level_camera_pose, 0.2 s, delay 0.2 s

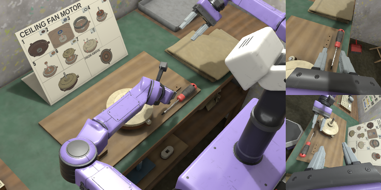R 231 840 1045, -65 59 -49, -76 -57 31, 50. L 167 989 877, 43 68 60, 82 0 -58, 36. Base. Camera 1924, 6 75 65, 100 -8 0
R558710511435559451424443531050 L542747469543568560582500442036 B500500500

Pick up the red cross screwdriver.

R558709511435557451425442532050 L558756483548570553575499434036
